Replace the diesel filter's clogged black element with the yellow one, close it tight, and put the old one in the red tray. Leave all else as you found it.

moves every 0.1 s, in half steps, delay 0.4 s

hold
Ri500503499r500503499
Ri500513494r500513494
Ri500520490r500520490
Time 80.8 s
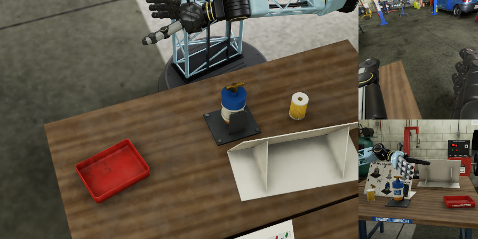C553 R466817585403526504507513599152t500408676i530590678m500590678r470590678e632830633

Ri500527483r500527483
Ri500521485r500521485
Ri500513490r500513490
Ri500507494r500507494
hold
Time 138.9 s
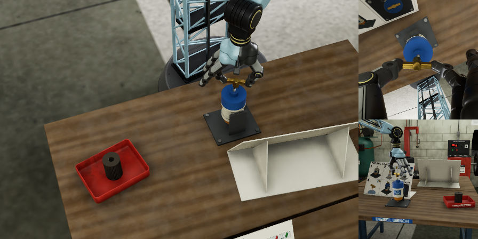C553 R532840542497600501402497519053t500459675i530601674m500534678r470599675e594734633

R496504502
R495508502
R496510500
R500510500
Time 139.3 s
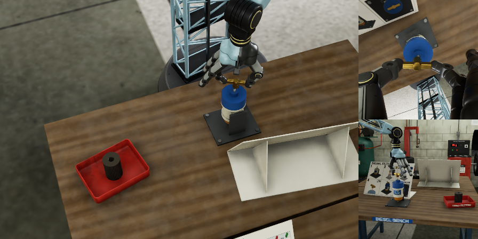C553 R531840542497600500402497519053t500459675i530601674m500534678r470599675e594733633

R500510500
R500510500
R500508500
R500508500
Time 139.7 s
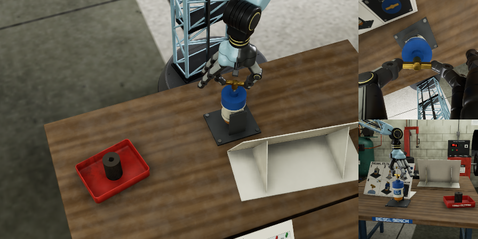C553 R531842542497600500402497519053t500459675i530601674m500534678r470599675e593734632

R500506500
hold
hold
R500500500
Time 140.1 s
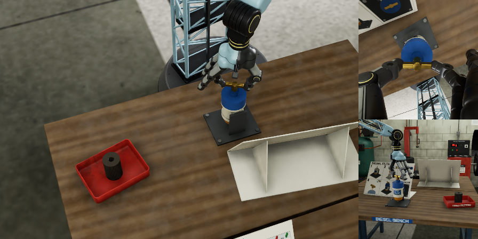C553 R531844542497600500402497520053t500459675i530601674m500535678r470599675e593735632

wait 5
R501502497t500517496m500473492
Rt500499500m500499500
Rm500500501
R500504500m500499500
Rt500499500m500499500
R500500504m500500499
R498498521t500495500i500502499m500504499r500502499
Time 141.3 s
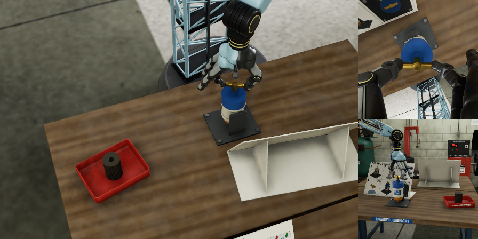C553 R531844542497600500402497519057t500457675i530601674m500537678r470599675e593735632

R495498537501500497500t500491500i500512492m500511499r500513492
R477498537t500490500i500517488m500510500r500514491
R463498521t500494500i500517488r500514491
R476500495t500499500i500512491r500513490
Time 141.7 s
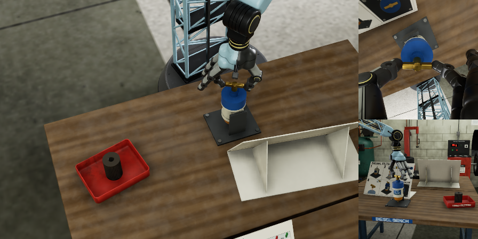C553 R531844543497600500402497519060t500455675i530601674m500538678r470599675e594734633

R498500475t500503500i500507494r500511491
R503500457i500503497
R490500448i500504497r500504496
R464500455t500502500e479526463
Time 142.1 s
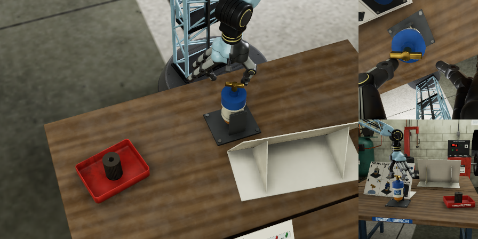C553 R525844548498600501402498520077t500447675i530621660m500548678r470617664e591731633

R448502473i500503497
R443500499t500503501
R445500524
R461500546498500501500
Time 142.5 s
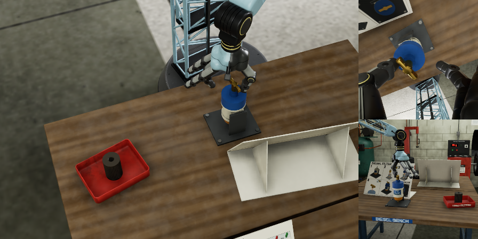C553 R523844538498600501402498519076t500449675i530623658m500548678r470624658e588736627

R484500557t500504500
R513498558e523474536
R535498550
R553500527t500499500
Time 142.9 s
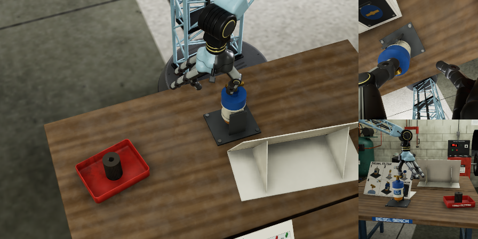C553 R513844542498600501402498519075t500450676i530625657m500548678r470624657e583735625

R561502504
R555502476t500497500
R542500457t500496500
R517500444t500495500
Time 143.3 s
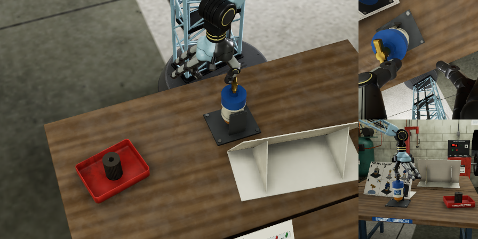C553 R518844551498600500402498520071t500454676i530625657m500548678r470624657e588730633

R492502442e487534462
R466502454t500497500e476530460
R448500473
R440498498
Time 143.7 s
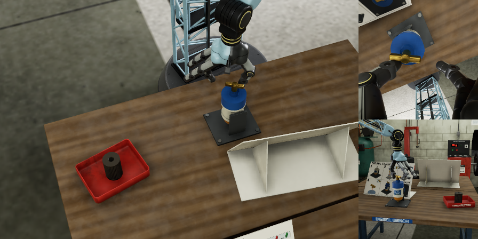C553 R526844544497600501402497519073t500451676i530625657m500548678r470624657e590733631

R444500521t500502499
R460500544
R482498558t500504499
R511498559t500504500e523472536
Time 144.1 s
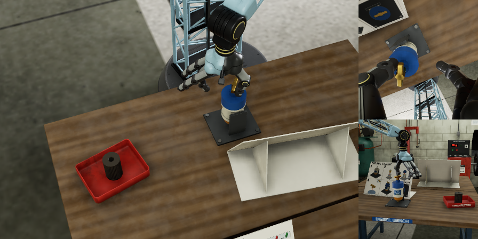C553 R517844537498600501402498519078t500446676i530625657m500548678r470624657e585737624

R535500550t500503500e534478537
R554502528t500501501e537488534
R562502505
R556500477t500498501
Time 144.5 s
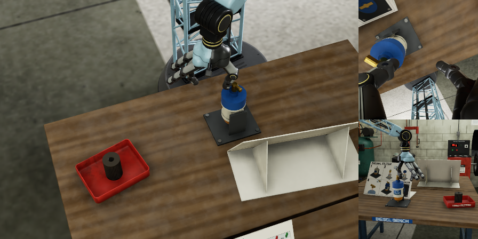C553 R513844548498600500402498520074t500451675i530625657m500548678r470624657e584732629

R542500457
R517502444t500496500
R492502442
R468500453t500497500
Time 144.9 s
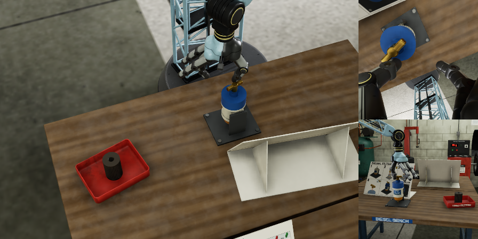C553 R524844550498600500402498519071t500453676i530625657m500548678r470624657e591731634

R449500470e469518466
R442500497e471506480
R444500523t500502500e476492495
R459500545t500503500e489478514
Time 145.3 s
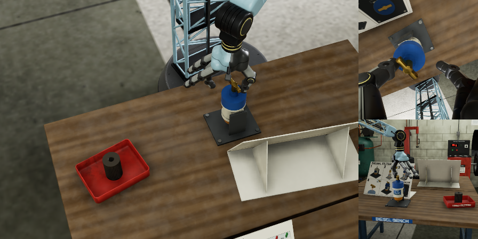C553 R523845538498600501402497519076t500449676i530625657m500548678r470624657e588736627

R480498557t500504500e502472525
R508498558t500504500
R534500551t500503500
R555500530
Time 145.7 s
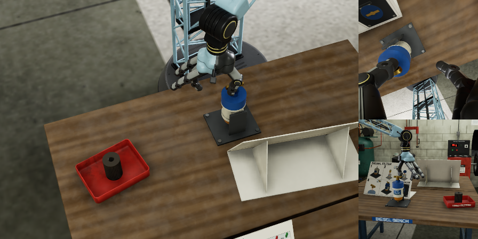C553 R513845541498600501402498519078t500447676i530625657m500548678r470624657e583736625

R562502507t500499500
R556502479
R542500457t500497500
R519500444t500496500e504532470
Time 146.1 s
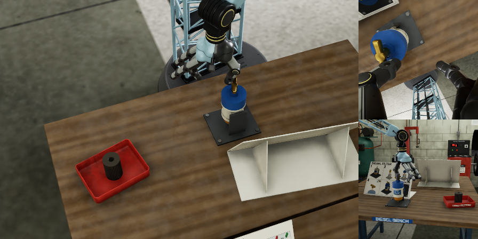C553 R518845551498600500402498520071t500453676i530625657m500548678r470624657e587730633

R494502442t500496500
R468502453t500497500
R448500471
R440498498
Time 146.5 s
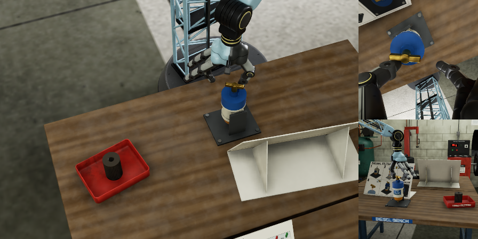C553 R526845544498600501402497519073t500452676i530625657m500548678r470624657e591734631

R444500521
R460500544t500503500
R480500557e506476524
R508498558t500504499
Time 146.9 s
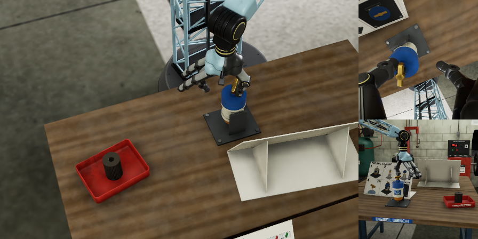C553 R518845537498600501402498519078t500447676i530625657m500548678r470624657e585737624

R534500551t500503499
R553500531t500501500
R561500508
R554502485t500498501
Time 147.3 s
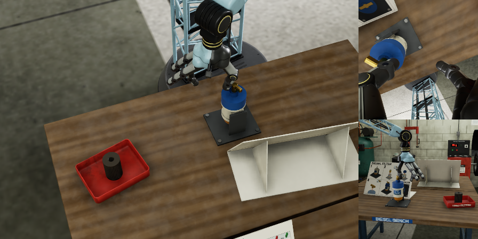C553 R513845547498600500402498520074t500451676i530625657m500548678r470624657e584732628

R541502469t500497501
R522502462t500496500
R507502466t500497500e500522480
R499500478t500497500
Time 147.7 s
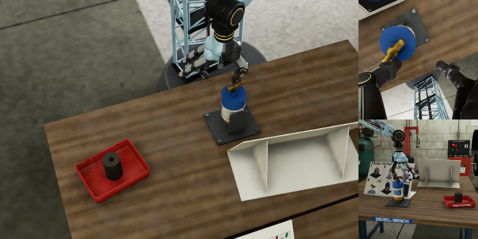C553 R523845550498600500402498519071t500453675i530625657m500548678r470624657e590730634

hold
hold
hold
hold
